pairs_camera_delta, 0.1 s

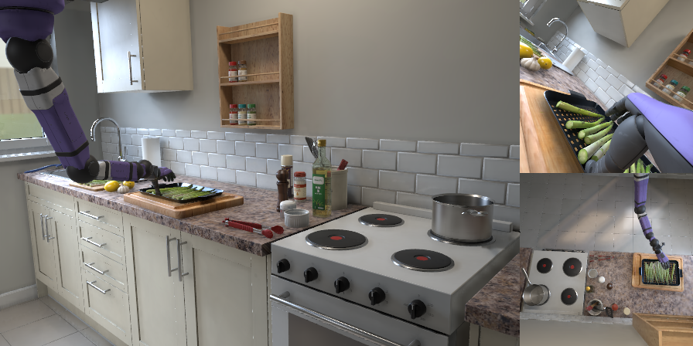R -427 60 1904, 12 74 66, 15 -67 73, 80, tips 15 0 122, 21 95 122, 4 95 123, -12 95 120, -28 94 102. Base. Camera 1345, -2 -99 -16

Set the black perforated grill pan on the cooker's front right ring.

position x=-13 y=+6 z=-11 grip=+1 thumb thumb_x=+0 thumb_y=-1 thumb_z=+0 index index_x=+0 index_y=-1 index_z=+0 middle middle_x=+0 middle_y=+0 middle_z=+0 ring ring_x=+0 ring_y=+0 ring_z=+0 little little_x=+0 little_y=+1 little_z=+0 | base forward=+0 left=+0 turn_left=+0.0
